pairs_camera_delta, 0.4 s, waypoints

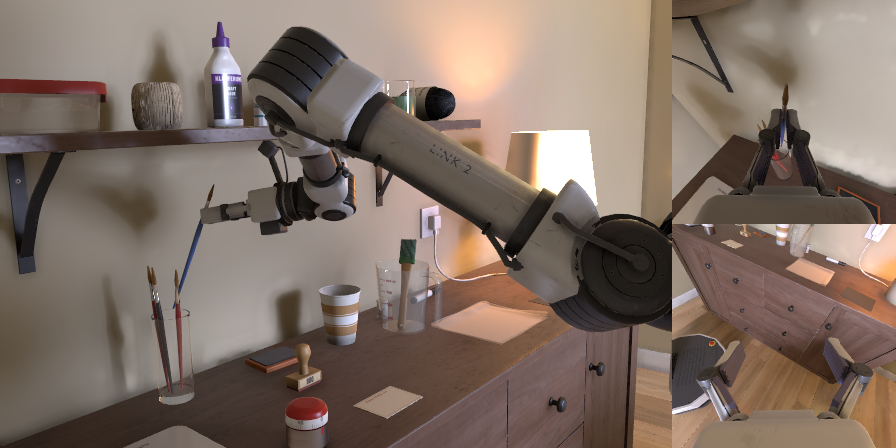R 857 97 1098, -85 40 34, 21 -35 92, 96. L -209 -14 1042, -94 15 30, 30 1 95, 6. Camera 462, -3 -99 -16

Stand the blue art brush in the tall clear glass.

R: position x=-1 y=+0 z=+0 | L: position x=-28 y=+77 z=+12 rotation rx=-1.8 ry=+0.1 rz=-6.4 grip=-6
